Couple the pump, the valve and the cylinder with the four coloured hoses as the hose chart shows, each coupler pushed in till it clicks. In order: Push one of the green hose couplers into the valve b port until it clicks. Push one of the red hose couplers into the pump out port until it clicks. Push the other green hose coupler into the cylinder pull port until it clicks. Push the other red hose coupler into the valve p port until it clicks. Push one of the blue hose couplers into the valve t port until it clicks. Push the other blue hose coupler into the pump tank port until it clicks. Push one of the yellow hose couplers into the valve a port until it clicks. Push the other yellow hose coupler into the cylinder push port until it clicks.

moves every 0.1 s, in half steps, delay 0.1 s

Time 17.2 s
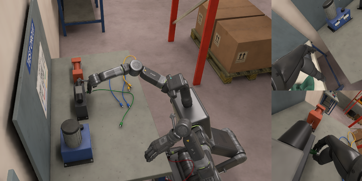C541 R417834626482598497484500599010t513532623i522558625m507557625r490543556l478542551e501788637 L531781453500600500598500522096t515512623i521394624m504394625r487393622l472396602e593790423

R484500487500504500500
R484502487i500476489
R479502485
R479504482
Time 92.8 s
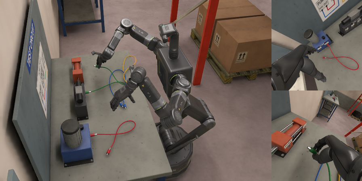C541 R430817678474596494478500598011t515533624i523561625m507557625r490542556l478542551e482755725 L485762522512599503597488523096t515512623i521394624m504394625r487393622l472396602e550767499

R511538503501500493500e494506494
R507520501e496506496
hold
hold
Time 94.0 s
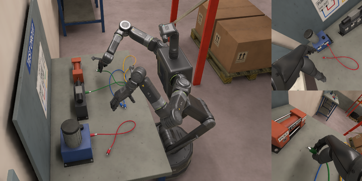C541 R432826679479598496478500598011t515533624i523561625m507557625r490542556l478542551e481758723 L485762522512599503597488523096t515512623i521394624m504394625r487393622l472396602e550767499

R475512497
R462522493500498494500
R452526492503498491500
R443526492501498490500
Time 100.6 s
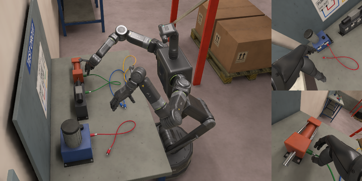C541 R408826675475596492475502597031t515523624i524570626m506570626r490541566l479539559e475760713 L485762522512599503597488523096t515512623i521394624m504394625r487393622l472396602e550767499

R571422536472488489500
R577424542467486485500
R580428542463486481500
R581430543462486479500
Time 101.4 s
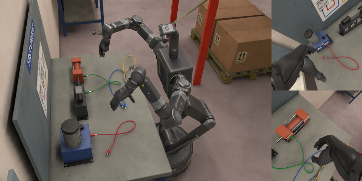C541 R440795689500584446465550579031t515523624i524570626m506570626r490541566l479539559e503759749 L485762522512599503597488523096t515512623i521394624m504394625r487393622l472396602e550767499

R563448531479492487500
R548458522486494492500
R534470514491496494500
R518484507
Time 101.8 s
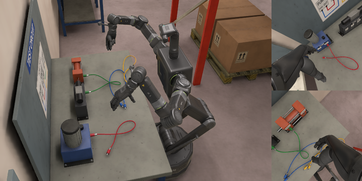C541 R452784694510574434465565568031t515523624i524570626m506570626r490541566l479539559e513763756 L485762522512599503597488523096t515512623i521394624m504394625r487393622l472396602e550767499

hold
hold
hold
hold
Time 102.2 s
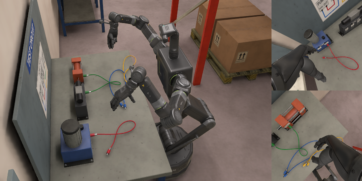C541 R456782696512573432465567566031t515523624i524570626m506570626r490541566l479539559e514763757 L485762522512599503597488523096t515512623i521394624m504394625r487393622l472396602e550767499

hold
R499500499
hold
hold
hold
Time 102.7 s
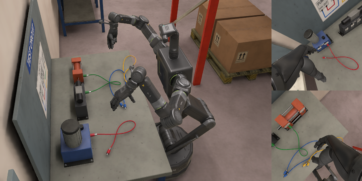C541 R455782696512573433465567566031t515523624i524570626m506570626r490541566l479539559e514763757 L485762522512599503597488523096t515512623i521394624m504394625r487393622l472396602e550767499

hold
L500500500497502500500
L494500500494502503500
L489502500490504504500
L483504500484506504500
L477504500480508506500
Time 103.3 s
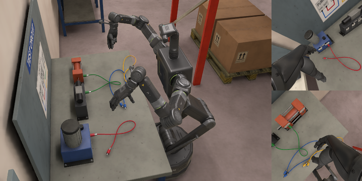C541 R455782696512573433465567566031t515523624i524570626m506570626r490541566l479539559e513763757 L484762522510599498597491521096t515512623i521394624m504394625r487393622l472396602e550767499

L473504502475512509500e499492504
L470502502469514509500e499492501
R503498500 L467500502465516510500e494494503
L463500503461520512500e490496504
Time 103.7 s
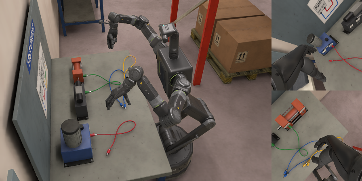C541 R455782696512573433465567566031t515523624i524570626m506570626r490541566l479539559e514763757 L478763521504598479599499515096t515512623i521394624m504394625r487393622l472396602e548765500

L459500505455522512500e494494503
L455496506448526513500e492490506
L453490510444530515500e494494503
L452486515438534515500e494496503
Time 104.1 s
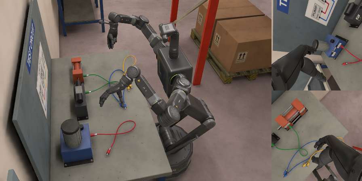C541 R455782696512573433465567566031t515523624i524570626m506570626r490541566l479539559e514763757 L468763521491585449600509497096t515512623i521394624m504394625r487393622l472396602e546764501

L448482519432538515500e499494501
L448482525428542516500e503496500
L452480529429542518500e510500496
L458484529434542516500e514502494
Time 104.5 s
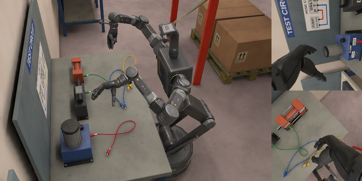C541 R455782696512573433465567566031t515523624i524570626m506570626r490541566l479539559e514763757 L456758524465550421593510465096t515512623i521394624m504394625r487393622l472396602e545763501

L466488529438542515500e520508491
L472492529442542513500e527506490
L479498527446540512500e532508487
L485498527451540510500e534514486
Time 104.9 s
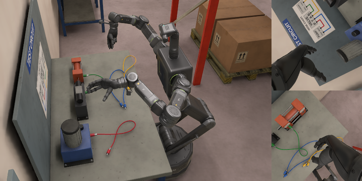C541 R455782696512573433465567566031t515523624i524570626m506570626r490541566l479539559e514763757 L447754530440511421579498439096t515512623i521394624m504394625r487393622l472396602e549763500

L488498527453540513500e532516487
L492500526456540513500e532512490
L497498525458540512500e535508490
L503494525461540515500e534506491
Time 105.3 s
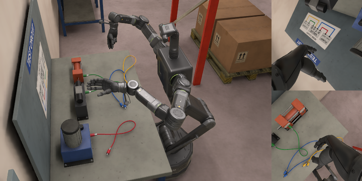C541 R455782696512573433465567566031t515523624i524570626m506570626r490541566l479539559e514763757 L443753538419476447558476422096t515512623i521394624m504394625r487393622l472396602e556766497

L509488525462540519500e534508491
L514484522463540520500e530510493
L519480518466540520500
L526472514469538523500
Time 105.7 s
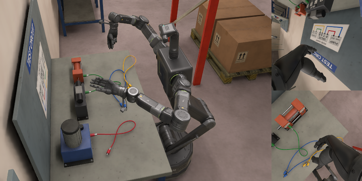C541 R455782696512573433465567566031t515523624i524570626m506570626r490541566l479539559e514763757 L444750545412455482538458418096t515512623i521394624m504394625r487393622l472396602e562768496

L533466510471538527500
L538462507472538531500e516506498
L547460507472538534500e516500498
L555460509471538536500e511496500
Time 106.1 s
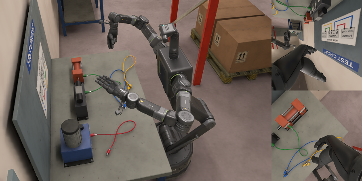C541 R455782696512573433465567566031t515523624i524570626m506570626r490541566l479539559e514763757 L451743548422439517525446420096t515512623i521394624m504394625r487393622l472396602e567769495

L562470516466538537500e508496500
L568488530458542537500e501492501
L571512547447546534500
L567546560431548528500
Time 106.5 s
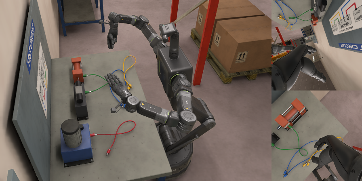C541 R455782696512573433465567566031t515523624i524570626m506570626r490541566l479539559e514763757 L462737552446431547520434427096t515512623i521394624m504394625r487393622l472396602e569768495

L556576560422544519500
L544594546421538512500
L533598527421530506500
L524594507424524504500
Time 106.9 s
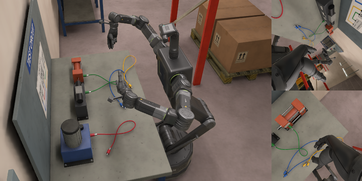C541 R455782696512573433465567566031t515523624i524570626m506570626r490541566l479539559e514763757 L478753566482466592514406468096t515512623i521394624m504394625r487393622l472396602e565764496

L517586491426518501500
L511580474428514499500
L505568460429512501500
L501556450432508501500
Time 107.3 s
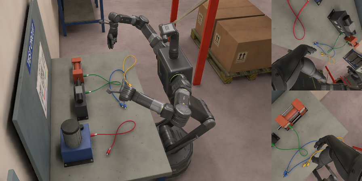C541 R455782696512573433465567566031t515523624i524570626m506570626r490541566l479539559e514763757 L482774565497519598514403520096t515512623i521394624m504394625r487393622l472396602e561758498

L498544445435504501500
L497530441438502501500
L495518436441500501500
L494508438445498502500
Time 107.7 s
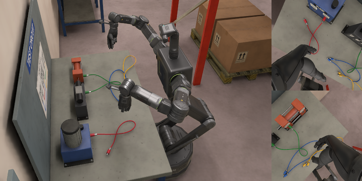C541 R455782696512573433465567566031t515523624i524570626m506570626r490541566l479539559e514763757 L482786552500563578516423562096t515512623i521394624m504394625r487393622l472396602e557753500

L492500439448496502500
L494492443452494503500
L494484446456494505500
L495480451460494503500
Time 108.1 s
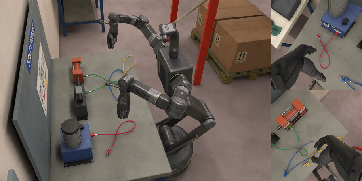C541 R455782696512573433465567566031t515523624i524570626m506570626r490541566l479539559e514763757 L480788538498587549514452587096t515512623i521394624m504394625r487393622l472396602e555748503

L495478456465492505500e490490507
L495476462468492505500
L498478467472494503500
L498480473477494503500
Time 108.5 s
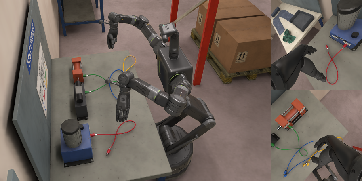C541 R455782696512573433465567566031t515523624i524570626m506570626r490541566l479539559e514763757 L479784528494597523511477597096t515512623i521394624m504394625r487393622l472396602e553745504

L500482477482494504500
L500484483484496504500
L501486487489498503500
L501492493493498501500
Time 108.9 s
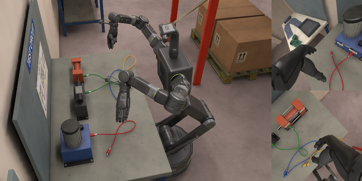C541 R455782696512573433465567566031t515523624i524570626m506570626r490541566l479539559e514763757 L479780522490599509507492599096t515512623i521394624m504394625r487393622l472396602e553743506

hold
L501498499
hold
hold
hold
